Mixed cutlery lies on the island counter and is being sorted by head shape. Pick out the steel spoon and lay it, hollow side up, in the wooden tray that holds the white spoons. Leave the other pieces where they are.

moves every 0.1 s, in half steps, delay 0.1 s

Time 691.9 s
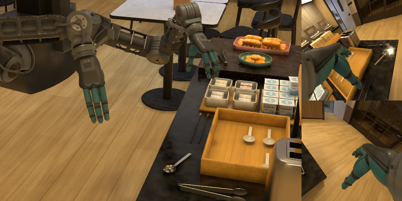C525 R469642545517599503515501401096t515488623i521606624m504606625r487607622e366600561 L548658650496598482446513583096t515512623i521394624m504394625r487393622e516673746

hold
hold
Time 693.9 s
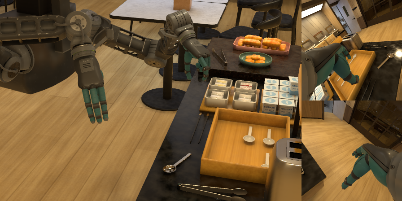C525 R469642546516599503515501401096t515488623i521606624m504606625r487607622e366600561 L545663646510597476443525578040t516492620i516418616m506456574r490460566e515677747

L477532448494490477500t501490489i501510495
L477532446496490480500t501489496i501509499
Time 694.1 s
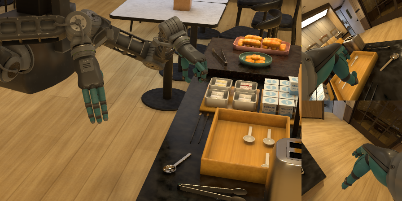C525 R469642546516599503515501401096t515488623i521606624m504606625r487607622e366600561 L543666641520595475443532576029t517485609i516424608m506456574r490460566e514680746

L479532446498492482500t500493499i500505500
L479532444499492484500t500498500i500502500
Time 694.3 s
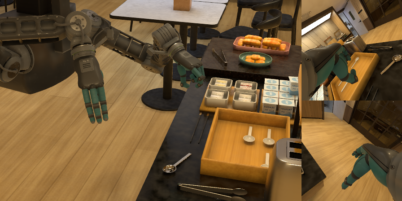C525 R469642546516599503515501401096t515488623i521606624m504606625r487607622e366600561 L541669635527593474443537573019t517478607i517431608m506456574r490460566e513683743

L479530446501492486500i500501500
L479530446503492486500t500500499
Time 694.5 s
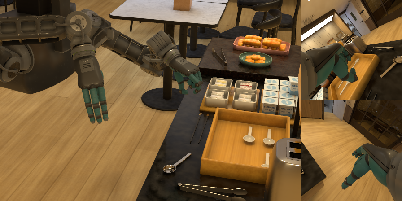C525 R469642546516599503515501401096t515488623i521606624m504606625r487607622e366600561 L539672629532591475443540572018t517477607i517431608m506456574r490460566e512684739

L481530446505492486500i501503499
L481532444507490487500t500494498i501507497m500500498r500500498
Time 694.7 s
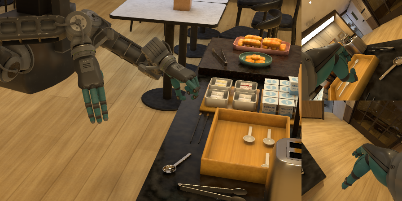C525 R469642546516599503515501401096t515488623i521606624m504606625r487607622e366600561 L537675624537590477443542571018t517477606i517432608m506456574r490460566e511686734

L481532446509490489500t500498500i500502499m500501500r500500499
L481536446513490489500i499497501m500500501r500500501
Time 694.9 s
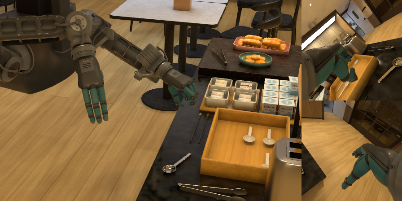C525 R469642546516599503515501401096t515488623i521606624m504606625r487607622e366600561 L536679619542589481442542570013t517474605i518436606m506456573r490460565e510687728

L481538448519488492500t500501501
L483540448523486494500r500500501
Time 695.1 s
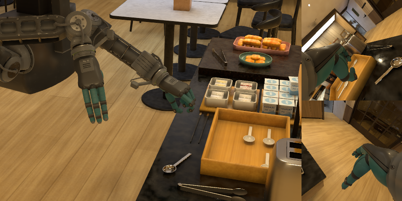C525 R469642546516599503515501401096t515488623i521606624m504606625r487607622e366600561 L534682614546588487441541570014t517474606i517433607m506457574r490460566e508687722

L484542450528482497500e483478418
L488548455532480501500e478472412
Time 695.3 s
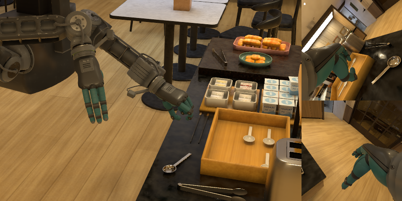C525 R469642546516599503515501401096t515488623i521606624m504606625r487607622e366600561 L532686609547588497438536570015t517474606i517432608m506456574r490460566e507686714

L490548459534478505500
L493548465533478511500e469468417
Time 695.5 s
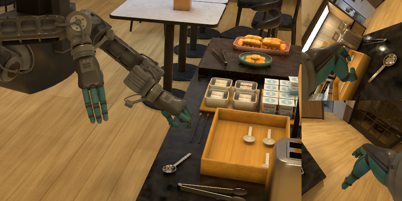C525 R469642546516599503515501401096t515488623i521606624m504606625r487607622e366600561 L531691605546588511432527568015t517474606i517432608m506456574r490460566e505683705

L494540475527480514500e478460432
L497534484521482514500e487458449
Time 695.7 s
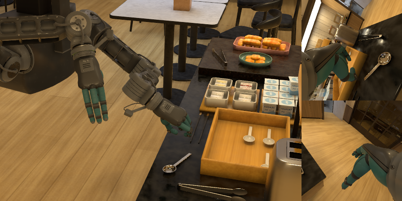C525 R468642546516599503515501401096t515488623i521606624m504606625r487607622e366600561 L530696602541587525426516565015t517474606i517432608m506456574r490460566e501680696

L499526490513488511500e491468465
L499520492509492509500e494476477
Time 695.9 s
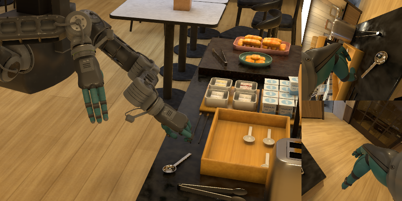C525 R469642546516599503515501401096t515488623i521606624m504606625r487607622e366600561 L529700601536587533422508562015t517474606i517432608m506456574r490460566e500676691

Le499484488
L500504498502498502500
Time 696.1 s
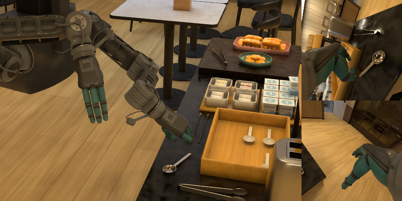C525 R469642546516599503515501401096t515488623i521606624m504606625r487607622e366600561 L529701600532587537420504560015t517474606i517432608m506456574r490460566e499673688

hold
hold
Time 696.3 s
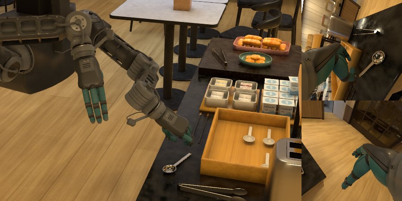C525 R469642546516599503515501401096t515488623i521606624m504606625r487607622e366600561 L529701600532587537420504559015t517474606i517432608m506456574r490460566e499672688

L500502500
L496516496e500498500
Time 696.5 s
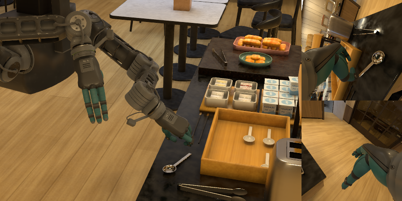C525 R469642546516599503515501401096t515488623i521606624m504606625r487607622e366600561 L529701600532587537420504560015t517474606i517432608m506456574r490460566e499672688

L493534493e502494500
L491550491498502500500e506490501
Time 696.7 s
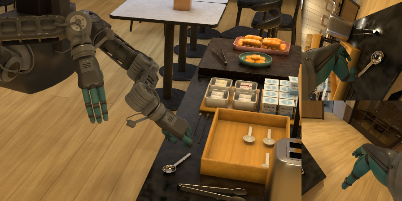C525 R469642546516599503515501401096t515488623i521606624m504606625r487607622e366600561 L529704600532587537420504560015t517474606i517432608m506456574r490460566e499672688

L495560491e504490500
L497560494e502492498
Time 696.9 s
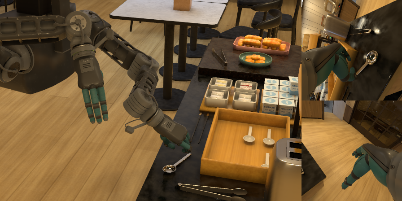C525 R468642546516599503515501401096t515488623i521606624m504606625r487607622e365600561 L528709599532587536420504560015t517474606i517432608m506456574r490460566e499671687

L496554496e500494496
L496544498e500494498
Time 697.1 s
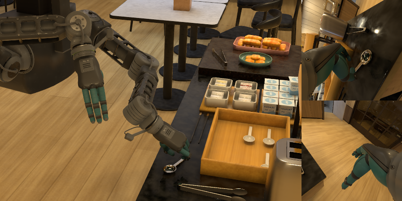C525 R469642546516599503515501401096t515488623i521606624m504606625r487607622e366600561 L527715598532587536420505560015t517474606i517432608m506456574r490460566e499670687

L498534500e498498498
L500526500
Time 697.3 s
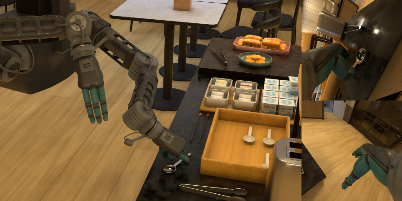C525 R469642546516599503515501401096t515488623i521606624m504606625r487607622e366600561 L527719598532587536420505560015t517474606i517432608m506456574r490460566e499670687

L500518500
L500508500
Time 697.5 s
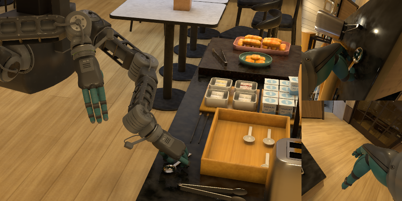C525 R469642546516599503515501401096t515488623i521606624m504606625r487607622e366600561 L527722598532588536420505560015t517474606i517432608m506456574r490460566e499670687

L500504500
hold
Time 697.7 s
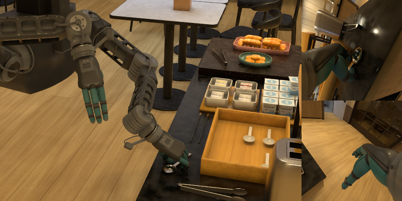C525 R469642546516599503515501401096t515488623i521606624m504606625r487607622e366600561 L527722598532588536420504560015t516474606i517432608m506456574r490460566e499670686

Lt502500501
hold
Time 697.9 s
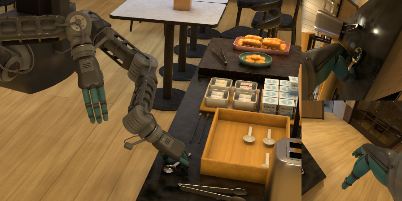C525 R469642546516599503515501401096t515488623i521606624m504606625r487607622e366600561 L527722598532588536420504560015t516474606i517432608m506456574r490460566e499670686

L502502500t502496501i501505500
L504502498
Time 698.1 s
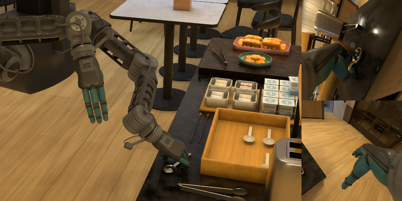C525 R469642546516599503515501401096t515488623i521606624m504606625r487607622e365600561 L527722598532588536420504560015t516474606i517432608m506456574r490460566e499670686

Lt502496500i501505500
Li500505500
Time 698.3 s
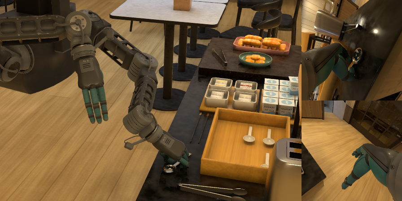C525 R469642546516599503515501401096t515488623i521606624m504606625r487607622e365600561 L527722597532588536420504560011t516472606i518436608m506456574r490460566e499670686

Lt501498500i500505500
Lt501502500i500505500
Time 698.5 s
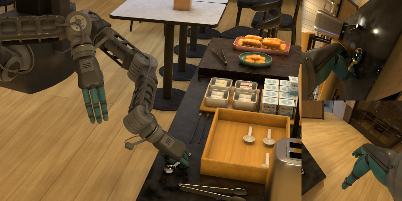C525 R469642546516599503515501401096t515488623i521606624m504606625r487607622e366600561 L528722597532588536420504560008t517471606i518438608m506456574r490460566e499670686

Li501505500
Li501505500
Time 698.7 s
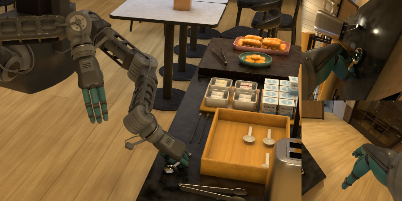C525 R469642546516599503515501401096t515488623i521606624m504606625r487607622e366600561 L528722597532588536420505560007t517471606i518441608m506456574r490460566e499670686

Li500505500
L498502502i500505501
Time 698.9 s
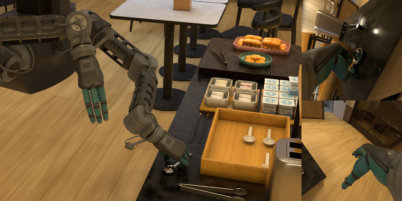C525 R469642546517599503515501401096t515488623i521606624m504606625r487607622e366600561 L528722597532588536420505560007t517472606i519444607m506456574r490460566e499670686

Li500504500
L498502502t500498500i500501499
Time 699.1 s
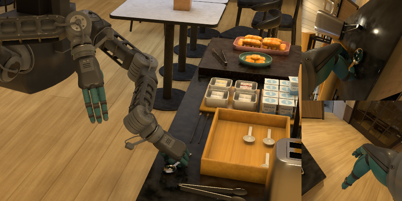C525 R469642546517599503515501401096t515488623i521606624m504606625r487607622e366600561 L528722597532588536420505560006t517472606i519446608m506456574r490460566e499670686

L498502502t501494499i501504498m500500497r500500497
Lt501491497i501506496
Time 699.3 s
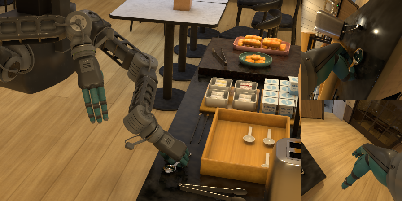C525 R469642546516599503515501401096t515488623i521606624m504606625r487607622e366600561 L528722597532588536420505560005t517471606i519447607m506456574r490460566e499670686

L500500500m500500497r500500497
Lm500500497r500500497
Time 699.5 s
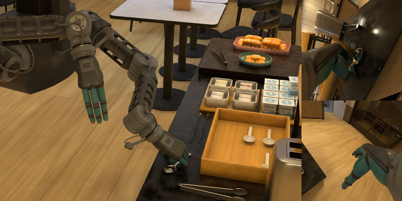C525 R469642546516599503515501401096t515488623i521606624m504606625r487607622e365600561 L527722597532588536420505560002t517468606i519445608m506456572r490460564e499670686

L500496502t501496497m500500497r500500497
L500492502m500500497r500500497
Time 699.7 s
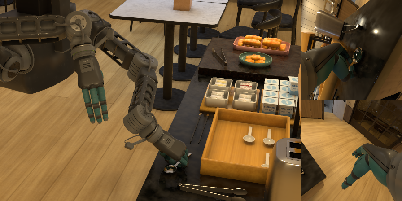C525 R469642546516599503515501401096t515488623i521606624m504606625r487607622e365600561 L528722597532588536420505560002t518467607i519445608m506456570r490460562e499670686

L502482500t500498498i502508496m500500497r500499497
L502474500t498501498i501506497m500500497
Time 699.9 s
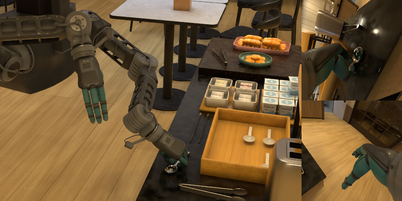C525 R469642546516599503515501401096t515488623i521606624m504606625r487607622e366600561 L528721598532588536420504560002t519467607i519445608m506456568r490460560e499670686

L502460500i501505497m500500497r500499498
L502448500m500499498r500499499e516464503
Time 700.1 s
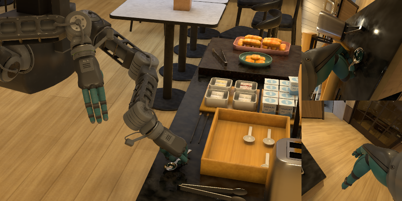C525 R469642546516599503515501401096t515488623i521606624m504606625r487607622e366600561 L528718598532588536420505560003t518469606i519446608m506456566r490459558e499669686

L508436501e520450504
L516430503e520450506
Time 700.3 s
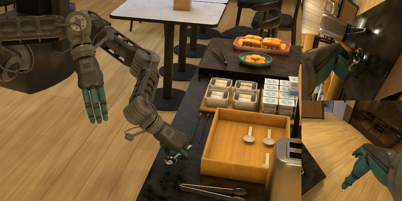C525 R468642546516599503515501401096t515488623i521606624m504606625r487607622e366600561 L528712598532588536420505560004t517469606i519446608m506456565r490458558e501666687

L518434506e516458505
L518446506e514460505
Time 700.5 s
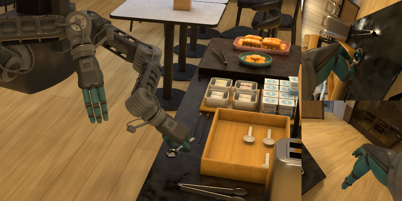C525 R469642546517599503515501401096t515488623i521606624m504606625r487607622e365600561 L530705598532588536420505560004t517469606i519446608m506455564r490458558e503661687

L514464505e512464505
hold
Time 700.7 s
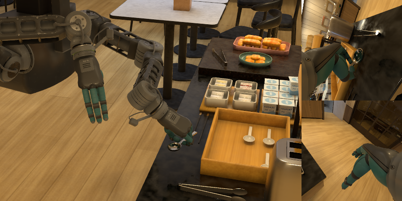C525 R469642546517599503515501401096t515488623i521606624m504606625r487607622e365600561 L531700599532588536420505560004t517469606i519446608m506455564r490458558e504657688

hold
hold
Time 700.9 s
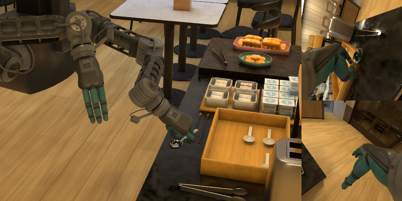C525 R469642546516599503515501401096t515488623i521606624m504606625r487607622e366600561 L532699599532588536420505560004t517469606i519446608m506455564r490458558e505654688

hold
L516494505500506500500
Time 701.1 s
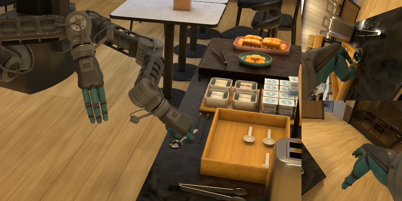C525 R468642546516599503515501401096t515488623i521606624m504606625r487607622e365600561 L532699599532588536420505560004t517469606i519446608m506455564r490458558e505654688

L533490511500512500500
L551486517498518500500
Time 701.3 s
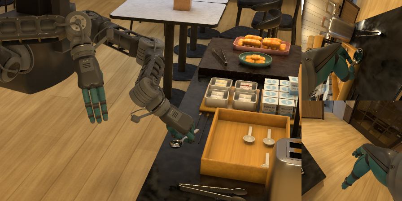C525 R468642546516599503515501401096t515488623i521606624m504606625r487607622e365600561 L534698599533587535422504562004t517469606i519446608m506455564r490458558e506654689

L559486519498522498500
L570484524498526498500
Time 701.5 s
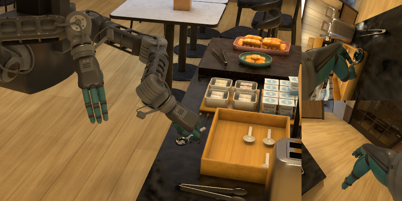C525 R469642546516599503515501401096t515488623i521606624m504606625r487607622e365600561 L539697601536588532426505567004t517469606i519446608m506455564r490458558e508654692

L582486527498530500500
L592490530498532500500m500500501
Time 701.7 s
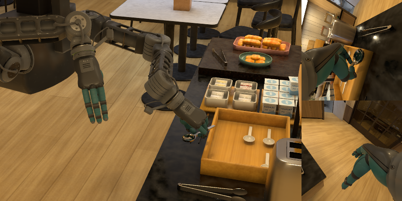C525 R468642546517599503515501401096t515488623i521606624m504606625r487607622e365600561 L547695603539587528433506574004t517469606i519446608m506455564r490458558e512653698

L595496533498534500500t500498499i501505497m500500499e528498567
L597504533498536498500t500497499r500499499e524498564
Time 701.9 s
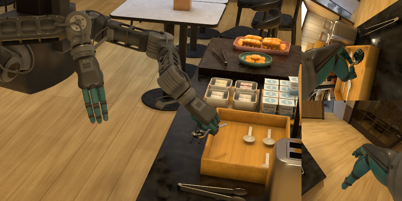C525 R469642546517599503515501401096t515488623i521606624m504606625r487607622e365600561 L556694606542588523442506581004t517469606i519446608m506455565r490458558e515653704

L597512535496536498500t500496498i501506496e521502558
L591530532496536498500t500496498i501507496m500500499r500499499
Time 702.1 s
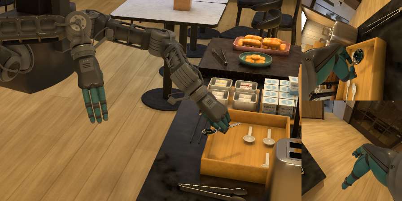C525 R469643546517599503515501401096t515488623i521606624m504606625r487607622e365600561 L566695609546587517453507588003t518469606i519446608m506455564r490457557e518653711

L584546530496534500500t500495497i502508495
L562564522498528500500t500496497r500500499
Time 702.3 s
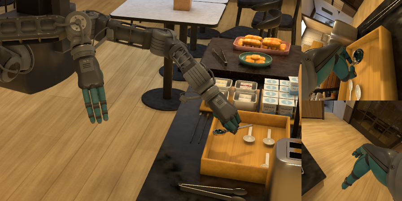C525 R469642546517599503515501401096t515488623i521606624m504606625r487607622e365600561 L576698612548587510464509593003t518468607i519445608m506455563r490457556e519654716

L541570516498520500500
L518568506498512498500
